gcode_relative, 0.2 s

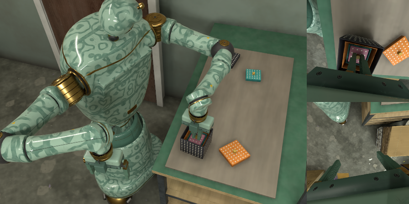R 418 -340 190, 0 1 -100, 87 50 1, 110. L 504 27 78, 1 -1 -100, 97 24 0, 11. Camera 927 -596 1121, -48 46 -74, 74 67 -7

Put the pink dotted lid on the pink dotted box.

T2 G91 G1 X-0.3 Y0.7 Z-6.6 A0.0 B0.0 C0.0 S7.4
